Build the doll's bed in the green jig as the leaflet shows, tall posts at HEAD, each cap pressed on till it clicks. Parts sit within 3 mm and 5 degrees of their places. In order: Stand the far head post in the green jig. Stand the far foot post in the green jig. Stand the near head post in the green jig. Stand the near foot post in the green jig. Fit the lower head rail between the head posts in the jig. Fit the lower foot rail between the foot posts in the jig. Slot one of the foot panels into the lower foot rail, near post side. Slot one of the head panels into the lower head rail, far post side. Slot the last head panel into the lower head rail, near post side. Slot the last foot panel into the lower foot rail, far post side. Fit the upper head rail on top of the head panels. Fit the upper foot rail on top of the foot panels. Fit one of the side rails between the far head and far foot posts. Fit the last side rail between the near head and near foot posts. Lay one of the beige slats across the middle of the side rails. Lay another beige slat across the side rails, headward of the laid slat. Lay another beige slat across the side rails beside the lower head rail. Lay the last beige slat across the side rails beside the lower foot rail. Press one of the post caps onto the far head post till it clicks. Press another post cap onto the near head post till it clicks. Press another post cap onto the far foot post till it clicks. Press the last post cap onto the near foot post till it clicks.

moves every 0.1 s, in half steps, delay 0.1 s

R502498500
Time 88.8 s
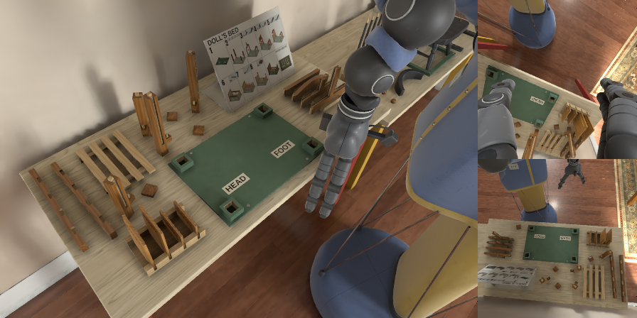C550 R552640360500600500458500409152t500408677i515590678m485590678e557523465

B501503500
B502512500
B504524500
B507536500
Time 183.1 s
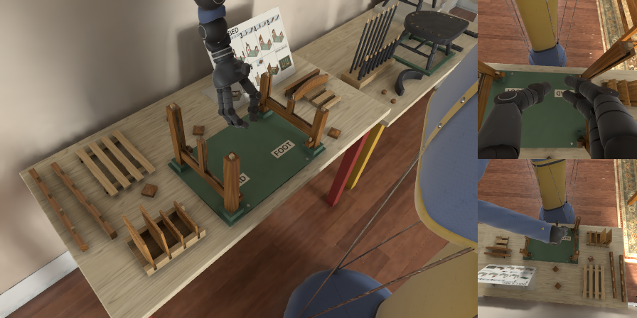C550 R506667428536582456426497433021t500478677i515521678m485521678e558542517

R432504412512502513500e431510449
R430508414514502514500e428508443
R430512412516502518500e429506439
R432518412519502520500e433506434
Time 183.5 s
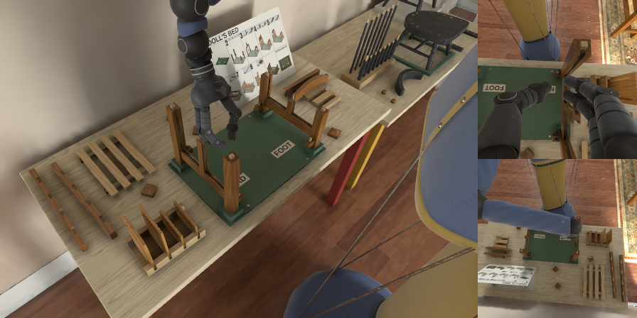C550 R493667411529588462425496434021t500478677i515521678m485521678e543543505

R434528416519504522500e432512430
R435540420521504521500e433518424
R440554429521502521500e435524420
R449570436521502521500
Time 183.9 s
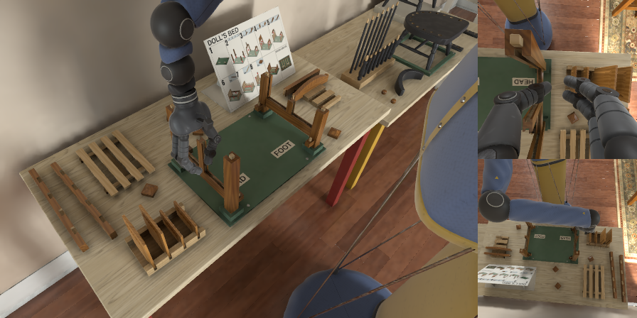C550 R476674391514596476424495435021t500478677i515521678m485521678e527545488

R459582449519502522500
R470592460516502518500e463556430
R481588476514502514500e475552445
R492576487510502513500e487548463
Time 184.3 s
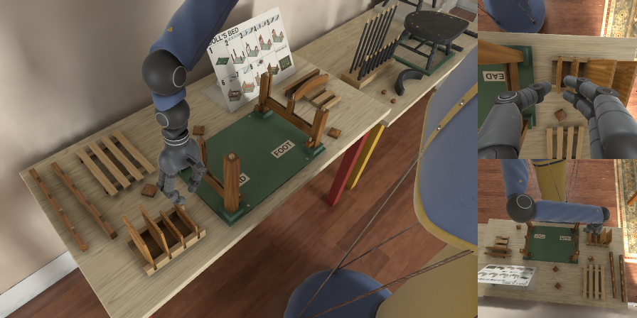C550 R467689380502599488425493435021t500478677i515521678m485521678e516555471

R499556496507502509500
R500538500505500505500
R502522498
R502512498
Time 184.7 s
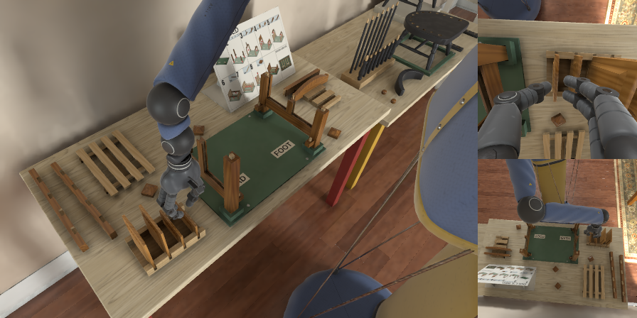C550 R464704378495600494424492435021t500478677i515521678m485521678e513562465

hold
hold
hold
R502498498
hold
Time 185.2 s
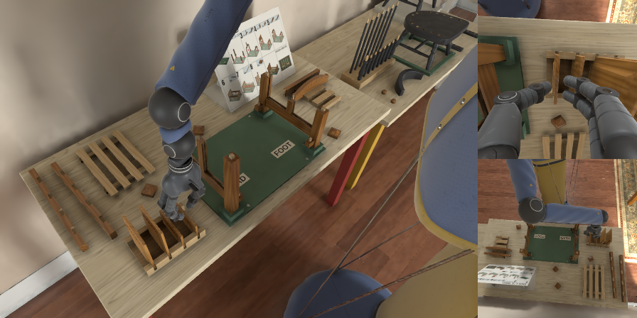C550 R464707378494600494425492435021t500478677i515521678m485521678e514564464

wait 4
R502498500
hold
R502500498
hold
hold
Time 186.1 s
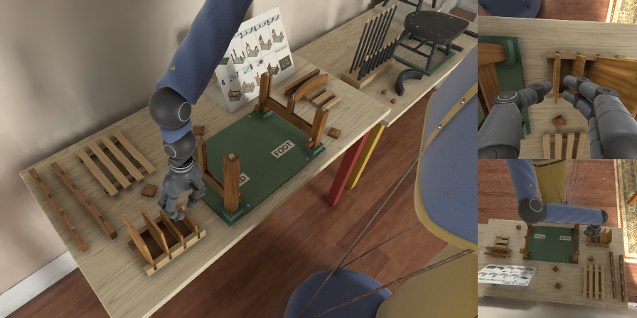C550 R464707378494600494425492435021t500478677i515521678m485521678e514564464

R501514496
R501532494502502502500
R501536494
R501528496
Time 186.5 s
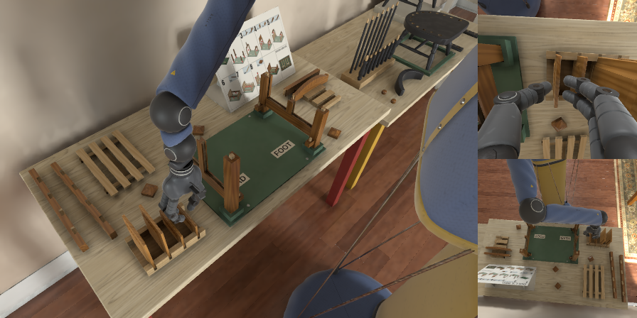C550 R464710378494600495424492435021t500478677i515521678m485521678e514567463

R502516498
hold
hold
Rt500504500i500495500m500495500
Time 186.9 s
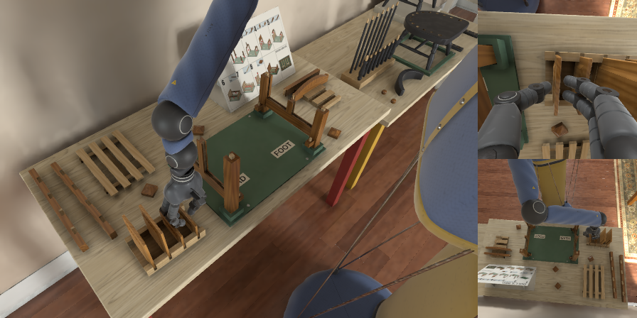C550 R464715377493600495424492436021t500478677i515521678m485521678e514570462

Rt500505500
Rt500505500i500494500m500494500
Rt500505500i500494500m500494500
Rt500505500i500494500m500494500
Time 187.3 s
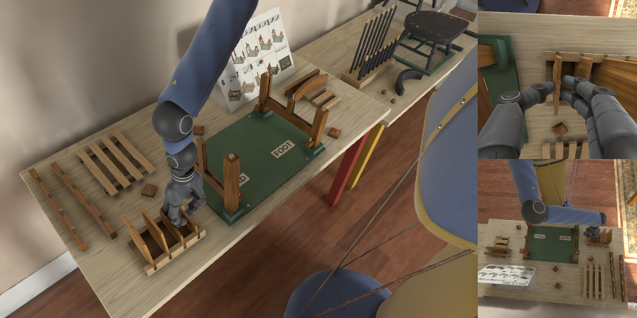C550 R464715377493600495424492436010t500483677i515515678m485516678e514570462

Rt500505500i500494500m500494500
Rt500501499i500499499m500498499
Rt500509496i500493497m500493497
Rt500517491i500487493m500487493
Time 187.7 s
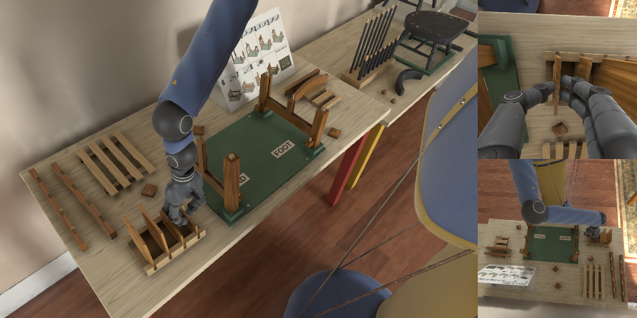C550 R464715377493600495424492436005t500485677i515512679m485512679e514570462

Rt500523489i500483492m500483492
R502494498e498494498
R502480498e496484501
R500466498
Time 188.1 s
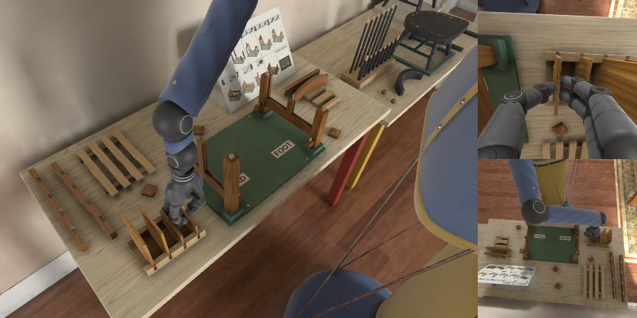C550 R465714377493600495424492435002t500487676i515511678m485511678e514569462

R500458498
R502456498
R502450498
R500438498e497460510
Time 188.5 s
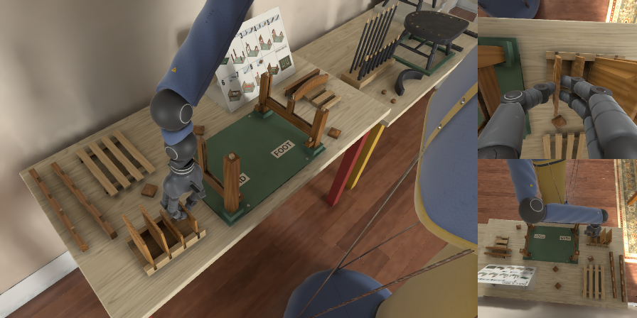C550 R465706377493600495424492435002t500487676i515511678m485511678e514564464

R502418500e498442516
R503400504e503436524
R506392511e508432529
R509390519e512428533
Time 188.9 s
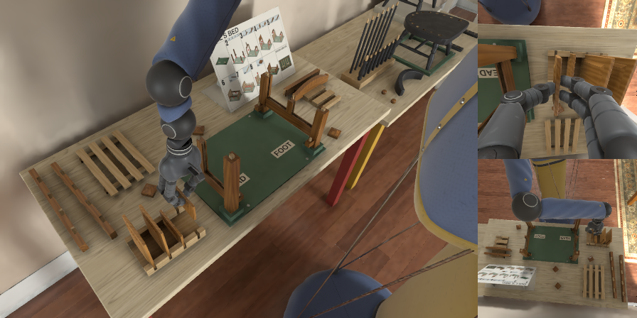C550 R465687378493600495424491435002t500487676i515511678m485511678e514553468

R510394529500498498500e522432542
R513398539e528430547
R517408552
R523418566
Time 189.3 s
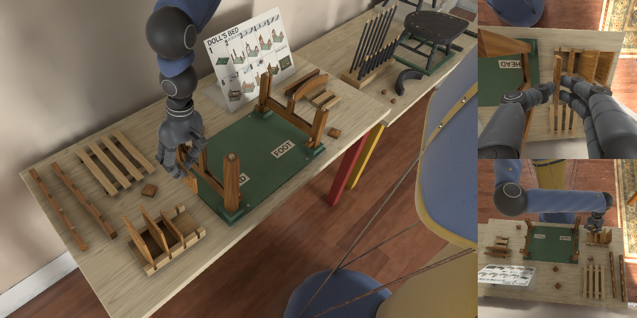C550 R467665386493600495425491435002t500487676i515511678m485511678e518537477

R527432579e558452571
R530450589500498500500e566460574
R531468595e570472573
R535482598e574486573
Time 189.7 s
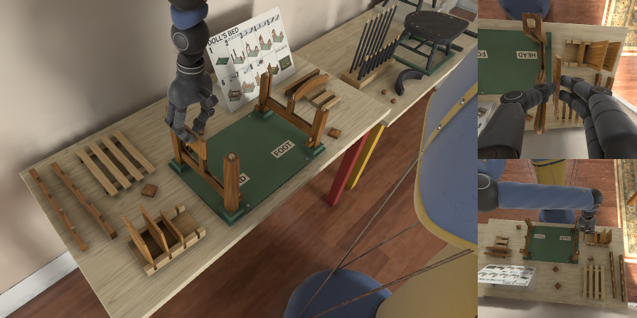C550 R473652405492600495425491434002t500487676i515511678m485511678e530525492

R541490597e576492569
R549496594500498498500e584496572
R554498590e588498569
R564500584e587500561
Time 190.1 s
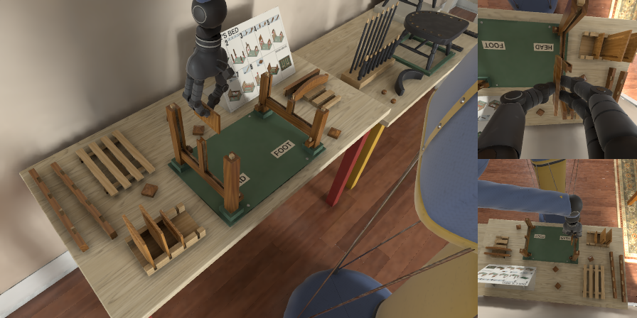C550 R480651424493600494426491434002t500487676i515511678m485511678e547523508

R573502577e590502559
R578502570502498500500e594508556
R585506565e600508555
R590510559e601508549
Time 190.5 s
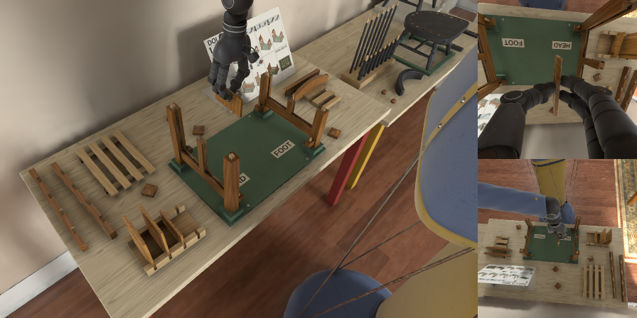C550 R497652444493600494426491433002t500487676i515511678m485511678e567523522

R593510550e603512545
R597512544e606516542
R600512539e606510536
R601516533500498500500
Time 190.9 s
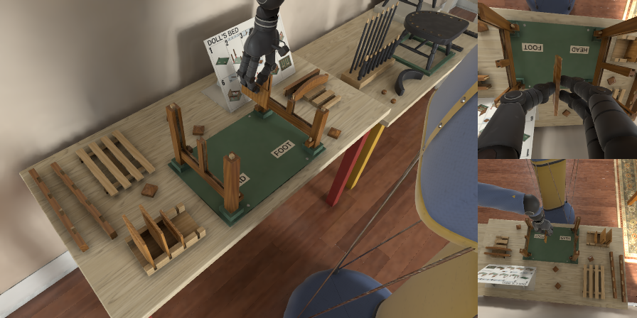C550 R515654455493600494426491433002t500487676i515511678m485511678e590525532

R603514531
R603514531500500498500
R601514531
R596514528e616516511
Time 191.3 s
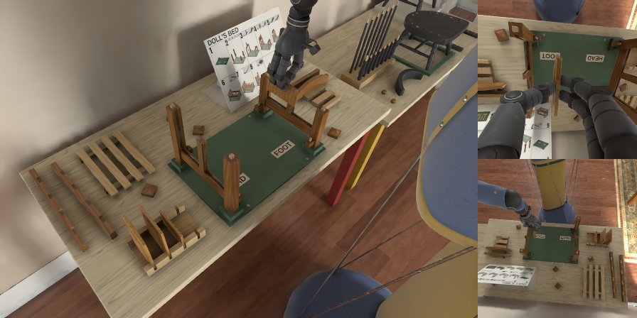C550 R540658464493600494427490432002t500487676i515511678m485511678e614529538

R584512523
R569512517e595528502
R552512515e585536499
R540512511
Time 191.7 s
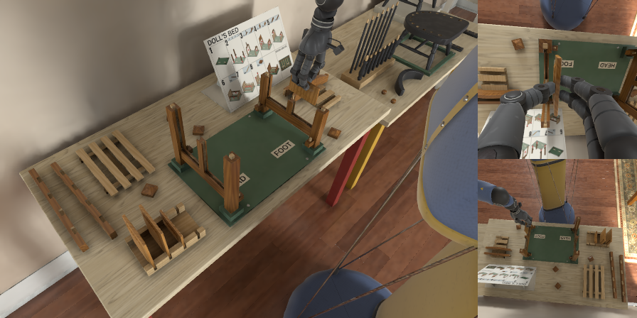C550 R557662470493600494427490433002t500487676i515511678m485511678e637533540

R525510505
R514510502
R508506499
R504502497
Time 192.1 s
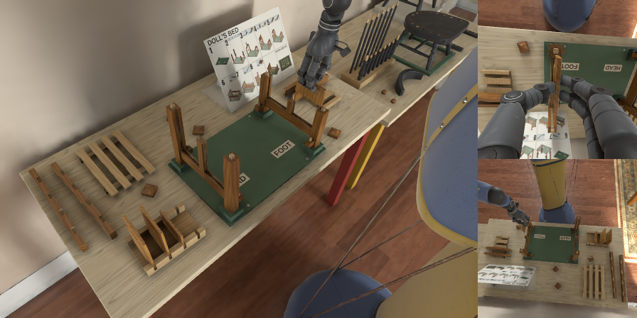C550 R562665472493600494427491432002t500487676i515511678m485511678e645537539

hold
hold
R502496498500498500500
hold
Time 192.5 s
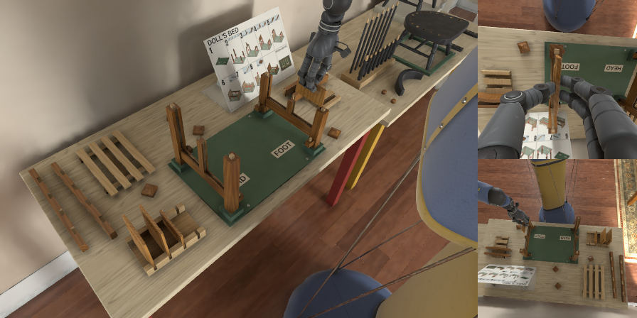C550 R563665472493600494427491432002t500487676i515511678m485511678e646537539

hold
R499498496
hold
hold
hold
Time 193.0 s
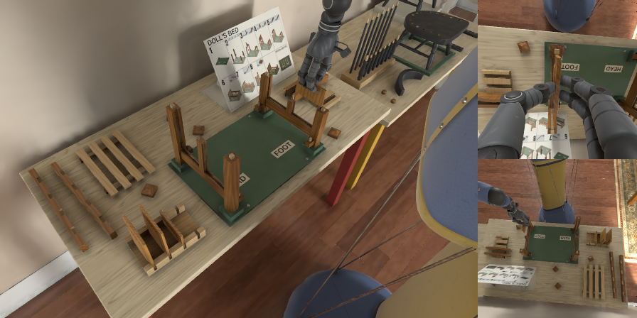C550 R562665472493600494427491432002t500487676i515511678m485511678e645537539

R500500498504502499500
R497504496506502499500
hold
R499500496502500500500
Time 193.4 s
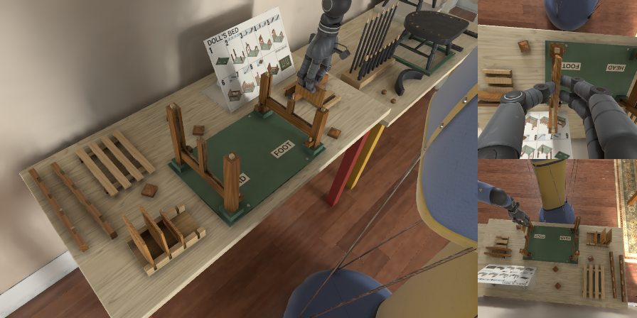C550 R562666472494600496427493432002t500487676i515511678m485511678e643537539

hold
hold
hold
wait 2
R500500498
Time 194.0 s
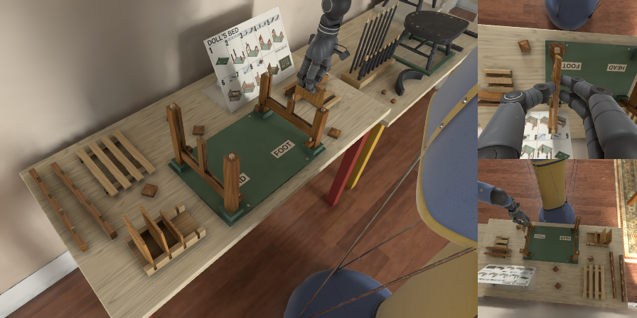C550 R562666472494600497427493432002t500487676i515511678m485511678e642537539

R498502498
R497506496
R499508496
R502508498
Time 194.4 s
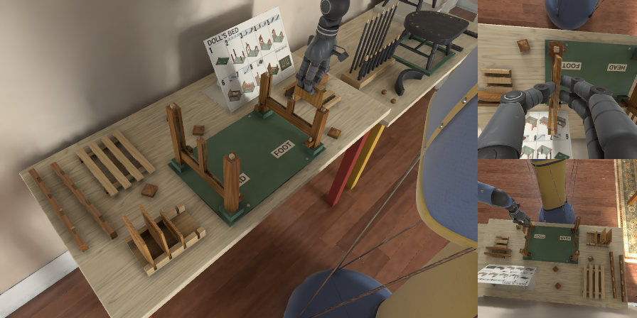C550 R561668472494600497427493432002t500487676i515511677m485511678e641538539

R502494498
hold
hold
hold
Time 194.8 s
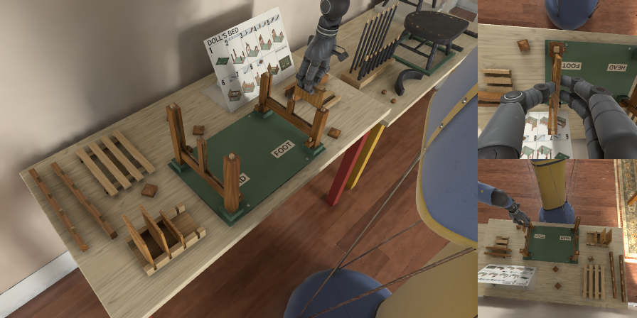C550 R562667472494600496427493432002t500487676i515511677m485511678e641538539

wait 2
R501492496
R501490496
R499490496
hold
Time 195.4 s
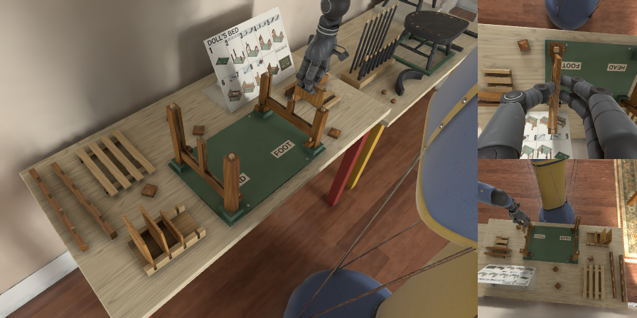C550 R562667472494600497427493432002t500487676i515511677m485511678e642538539

hold
R502498498
Rm500482492
hold
hold
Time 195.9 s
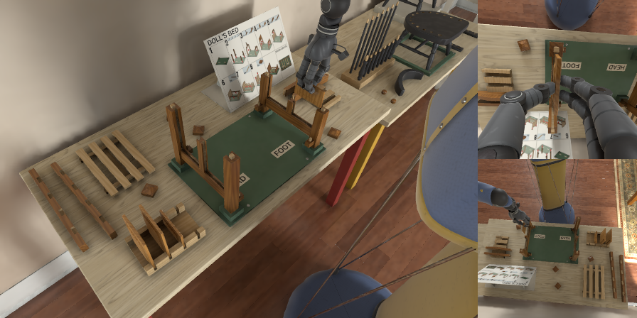C550 R562666472494600497427493432002t500487676i515511677m485511678e642538539

R501496496503502504500
R503496496503502506500
R508498497503500504500
R506498497503500504500
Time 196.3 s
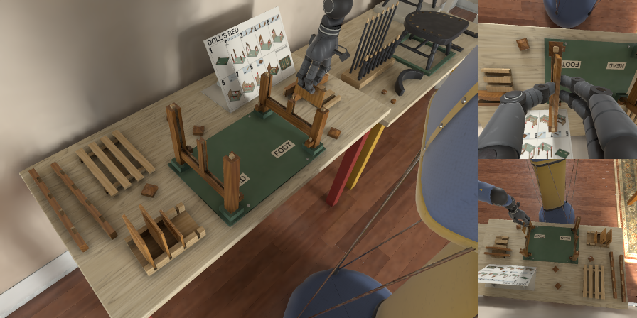C550 R562666472491600498426492433002t500487676i515511677m485511678e643538539

hold
R501496496500500502500
hold
hold
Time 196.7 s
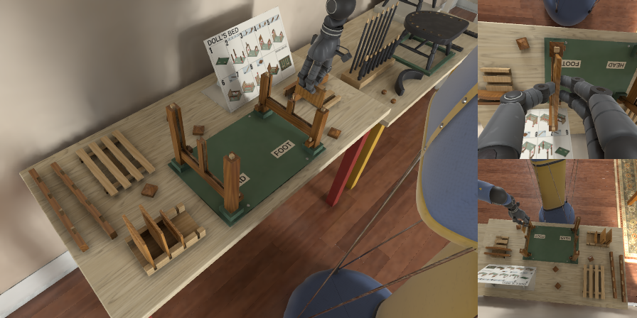C550 R562666472490599499426491433002t500487676i515511677m485511678e645538539

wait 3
R500500498
R498504498
R498506498
R500506498
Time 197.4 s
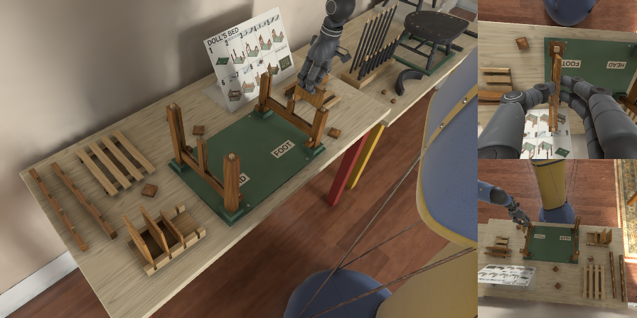C550 R562667472489599498427491433002t500487676i515511677m485511678e645539539

R502508498
R502508498
R501508496
R501506496
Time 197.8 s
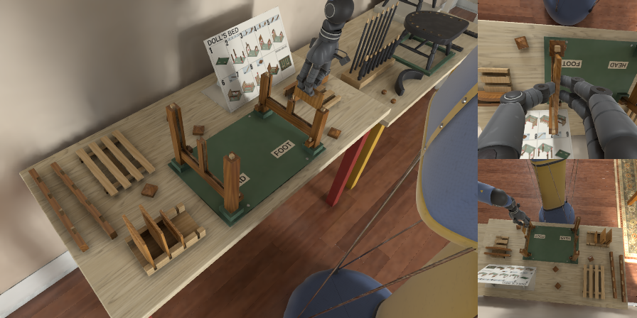C550 R562670472489599499426491433002t500487676i515511677m485511678e645540539

R501506496
R501508496
R501508496
R501506496
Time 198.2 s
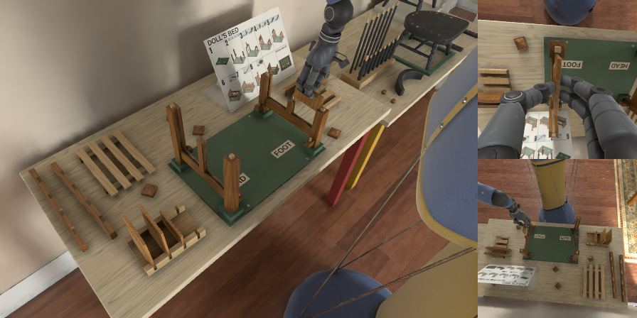C550 R562672472490599498426491433002t500487676i515511677m485511678e644541539

R502506498
R502508498
R501508496
R501508496
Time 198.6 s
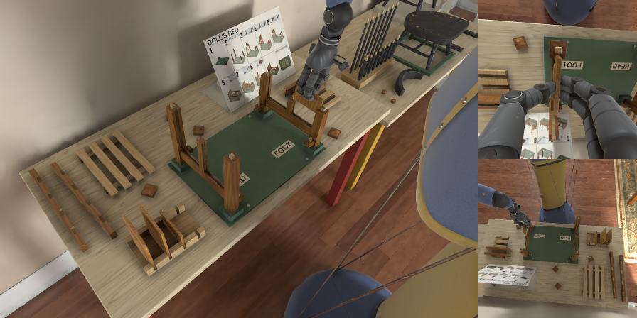C550 R562674472490599498427491433002t500487676i515511677m485511678e644542539

R499508496
R499508496
R502506498
R504506497
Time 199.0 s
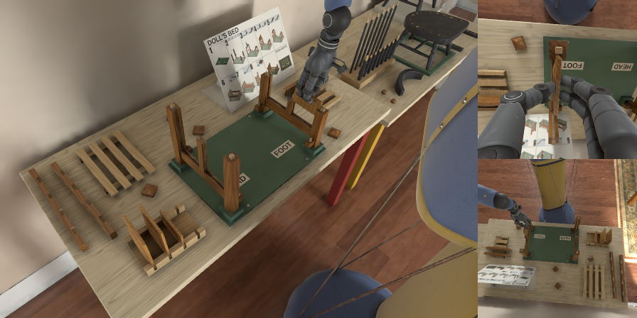C550 R562677472489599499426491433002t500487676i515511677m485511678e642543539

R502508498
R501508496e500500498
R501504496
R500500498
